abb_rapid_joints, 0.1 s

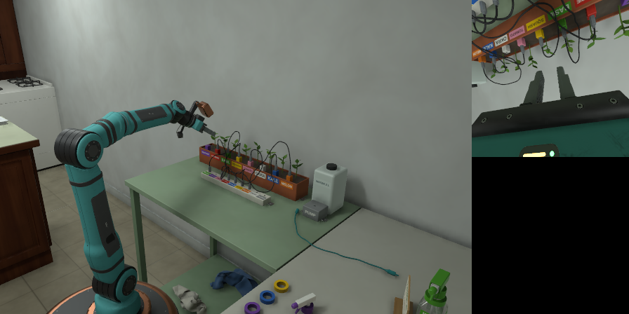R joints -28 -12 108 -44 43 56, 663 196 254, 82 -10 -57, 12 99 -1, 24. Base. Camera -296 -1232 816, 57 73 -37, 79 -61 1
MoveAbsJ [-27.6,-11.8,107.6,-43.8,43.1,56.1], vmax, fine, tool0;
g_MoveTo 24.3;
Set_base [0.0,0.0,0.0];

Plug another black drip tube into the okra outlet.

MoveAbsJ [-37.0,-6.4,101.7,-50.3,57.8,71.3], vmax, fine, tool0;
